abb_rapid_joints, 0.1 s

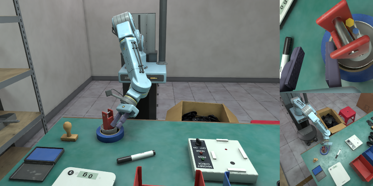R joints 2 65 19 84 -130 57 -39, 769 0 63, 67 -47 -57, -70 -65 -29, 36. Torso joints 520. Base. Camera 1418 179 459, -92 -11 -37, -11 99 -2
MoveAbsJ [2.2,65.4,18.5,83.9,-130.4,56.8,-39.2], vmax, fine, tool0;
g_MoveTo 35.9;
Set_torso [519.6];
Set_base [0.0,0.0,0.0];

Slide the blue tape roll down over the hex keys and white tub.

MoveAbsJ [0.4,62.9,19.2,84.8,-125.9,59.1,-45.1], vmax, fine, tool0;
g_MoveTo 71.9;
